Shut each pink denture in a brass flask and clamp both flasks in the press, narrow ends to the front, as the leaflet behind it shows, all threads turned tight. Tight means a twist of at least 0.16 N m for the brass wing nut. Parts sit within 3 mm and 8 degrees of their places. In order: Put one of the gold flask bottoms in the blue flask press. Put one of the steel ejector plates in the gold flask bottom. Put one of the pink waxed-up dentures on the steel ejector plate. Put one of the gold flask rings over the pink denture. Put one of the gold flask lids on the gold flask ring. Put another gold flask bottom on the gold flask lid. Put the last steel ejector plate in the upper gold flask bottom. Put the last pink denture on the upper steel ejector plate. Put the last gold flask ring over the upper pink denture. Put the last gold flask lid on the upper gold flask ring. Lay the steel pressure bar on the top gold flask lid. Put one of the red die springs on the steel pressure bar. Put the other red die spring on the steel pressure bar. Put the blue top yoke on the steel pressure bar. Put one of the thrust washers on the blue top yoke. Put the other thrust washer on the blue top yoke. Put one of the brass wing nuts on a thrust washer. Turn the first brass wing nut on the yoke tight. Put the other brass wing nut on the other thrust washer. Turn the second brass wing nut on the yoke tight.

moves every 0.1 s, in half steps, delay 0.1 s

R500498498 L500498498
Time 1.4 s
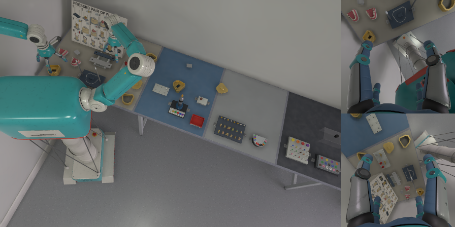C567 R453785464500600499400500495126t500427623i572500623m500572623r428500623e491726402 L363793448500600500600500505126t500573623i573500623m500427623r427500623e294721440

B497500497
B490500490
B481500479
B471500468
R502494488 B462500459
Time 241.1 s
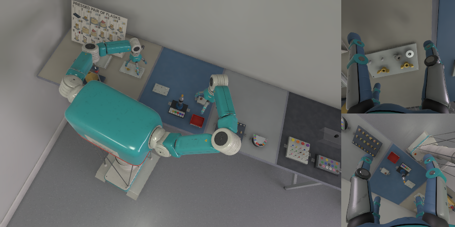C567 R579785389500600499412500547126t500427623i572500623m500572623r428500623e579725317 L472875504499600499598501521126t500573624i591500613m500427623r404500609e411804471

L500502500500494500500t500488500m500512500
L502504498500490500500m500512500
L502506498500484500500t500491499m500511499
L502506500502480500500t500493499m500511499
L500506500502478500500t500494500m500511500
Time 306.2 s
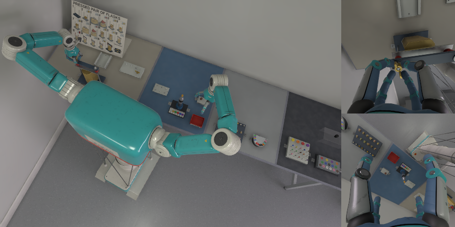C567 R579785389500600499412500547126t500427623i572500623m500572623r428500623e579725317 L377839482499600500599501517021t500518623i518500623m500483624r482500623e337752434

L498498498500620498500
L498498500500620500500
L498498500500620500500
L500498500500620498500
L500498500500620498500i499500501
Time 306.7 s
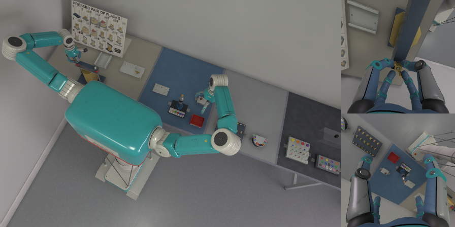C567 R579785389500600499412500547126t500427623i572500623m500572623r428500623e579725317 L377839482498600499559500419021t500518623i518500623m500483624r483500623e337752434

L498498500500620498500
L498498500500620498500
L500496500500610500500
L500490500500548500500
L500482500500482500500i498500499r500500501
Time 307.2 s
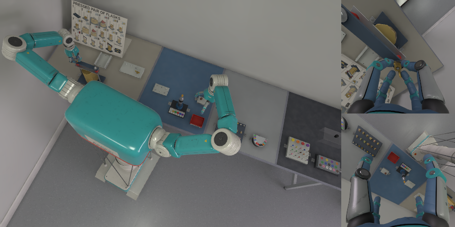C567 R579785389500600499412500547126t500427623i572500623m500572623r428500623e579725317 L377839482498600499463499407021t500518623i518500624m500483624r483500623e337752434

L500474500500440500500
L500474498500420500500i499500499
L500484498500404502500
L500494498500394502500i501500500e496504498
L500498500500392500500
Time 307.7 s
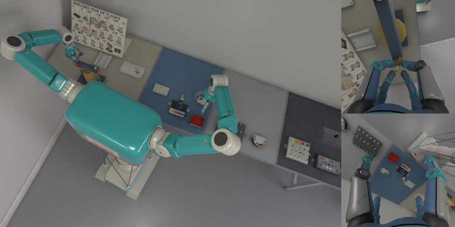C567 R579785389500600499412500547126t500427623i572500623m500572623r428500623e579725317 L377834482498600499529500404021t500518623i517500623m500483624r483500624e337749433

L500498500500390500500
L498498498500388502500
L500498498500388502500
L500498498500390502500
L500498500500390500500
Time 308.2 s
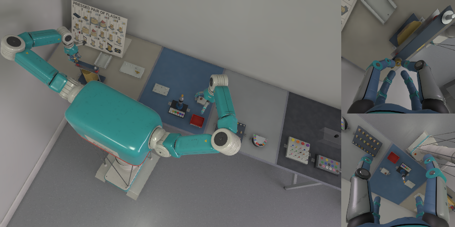C567 R579785389500600499412500547126t500427623i572500623m500572623r428500623e579725317 L377834482499600499597501475021t500518623i518500623m500483624r483500624e337749432

L500498500500390500500
L500496498500390502500
L500498498500390502500
L498498500500388502500
L498498500500390500500
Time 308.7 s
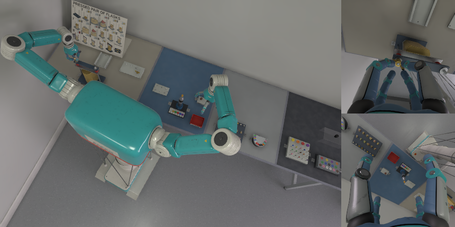C567 R579785389500600499412500547126t500427623i572500623m500572623r428500623e579725317 L377834482499600499571502570021t500518623i518500623m500483624r483500624e337749432

L500498498500390500500
L500498498500390502500
L500496500500390502500
L500498500500390502500
L500498500500388502500
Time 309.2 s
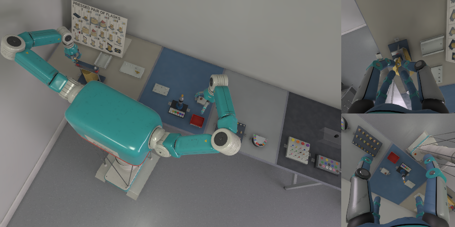C567 R579785389500600499412500547126t500427623i572500623m500572623r428500623e579725317 L377834482499600499477500597021t500518623i518500623m500483624r483500624e337749432

L500498498500388500500
L500498498500388500500
L500498500500390502500
L498500500500398502500
L498508500500434500500
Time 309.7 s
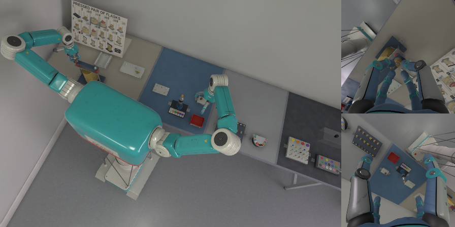C567 R579785389500600499412500547126t500427623i572500623m500572623r428500623e579725317 L377834482498600499405499531021t500518623i518500623m500483624r483500624e337749433

L500518498500478500500
L500520498500516500500
L498516498500542500500
L498508500500574498500
L500502500500602498500
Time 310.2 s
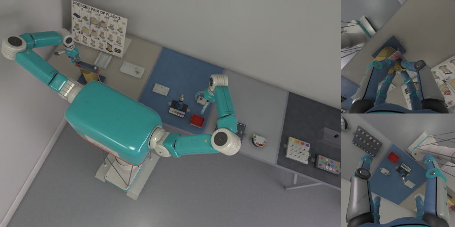C567 R579785389500600499412500547126t500427623i572500623m500572623r428500623e579725317 L377839482499600499406499533021t500518623i518500623m500483624r483500624e337751434

L500500498500616500500m500500499
L500500498500620500500
L498498498500620498500
L498498498500620498500t500500499
L498498498500620498500
